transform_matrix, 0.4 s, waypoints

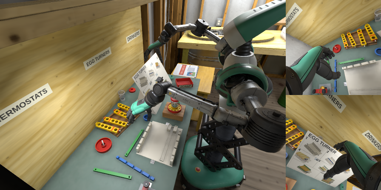R 525 8 349, 0 0 -100, 100 0 0, 96, tips 15 -12 123, 21 106 124, 4 106 125, -13 107 122, -28 104 102. L 432 440 242, 0 -3 -100, -97 -24 0, 60, tips 15 -9 124, 21 -84 126, 4 -84 125, -12 -84 122, -27 -91 108. Base. Camera 192 877 754, 36 -72 -60, -91 -40 -7
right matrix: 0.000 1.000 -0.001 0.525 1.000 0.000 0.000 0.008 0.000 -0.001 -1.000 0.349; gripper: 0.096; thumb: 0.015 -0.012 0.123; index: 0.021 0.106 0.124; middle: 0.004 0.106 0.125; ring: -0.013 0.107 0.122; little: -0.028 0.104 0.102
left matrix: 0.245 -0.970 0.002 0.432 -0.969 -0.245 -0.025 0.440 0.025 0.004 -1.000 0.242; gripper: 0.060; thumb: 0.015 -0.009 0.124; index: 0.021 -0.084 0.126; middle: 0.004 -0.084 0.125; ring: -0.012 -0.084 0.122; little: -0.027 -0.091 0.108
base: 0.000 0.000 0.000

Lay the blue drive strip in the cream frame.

right matrix: 0.000 1.000 -0.001 0.525 1.000 0.000 0.001 0.008 0.001 -0.001 -1.000 0.349
left matrix: 0.535 -0.844 0.030 0.425 -0.843 -0.536 -0.041 0.483 0.050 -0.003 -0.999 0.197; gripper: 0.031; thumb: 0.015 -0.026 0.124; index: 0.021 -0.071 0.126; middle: 0.004 -0.072 0.125; ring: -0.012 -0.072 0.122; little: -0.028 -0.069 0.109
